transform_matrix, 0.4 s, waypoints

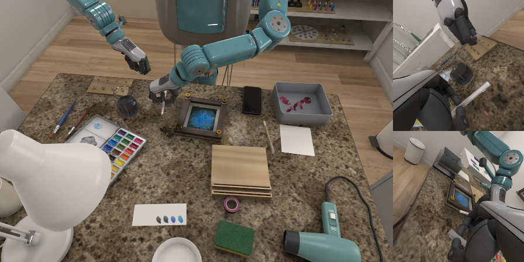R 406 -196 105, 0 1 -100, 43 90 1, 0, tips 17 35 106, 19 56 107, 6 44 64. L 514 -91 70, 0 -4 -100, -12 99 -4, 0, tips 18 -36 106, 19 -54 108, 7 -45 64. Base. Camera 1072 98 672, -60 -8 -80, -12 99 0
right matrix: -0.904 0.427 0.004 0.406 0.427 0.904 0.007 -0.196 -0.001 0.008 -1.000 0.105; gripper: 0.000; thumb: 0.017 0.035 0.106; index: 0.019 0.056 0.107; middle: 0.006 0.044 0.064
left matrix: -0.992 -0.124 -0.003 0.514 -0.123 0.991 -0.041 -0.091 0.009 -0.041 -0.999 0.070; gripper: 0.000; thumb: 0.018 -0.036 0.106; index: 0.019 -0.054 0.108; middle: 0.007 -0.045 0.064
base: 0.000 0.000 0.000

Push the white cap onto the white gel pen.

right matrix: -0.969 0.248 0.016 0.474 0.248 0.965 0.087 -0.178 0.006 0.089 -0.996 0.155; thumb: 0.018 0.038 0.105; index: 0.019 0.054 0.106
left matrix: -0.999 -0.038 -0.002 0.496 -0.037 0.986 -0.164 -0.063 0.008 -0.164 -0.986 0.108; thumb: 0.018 -0.038 0.105; index: 0.019 -0.050 0.106
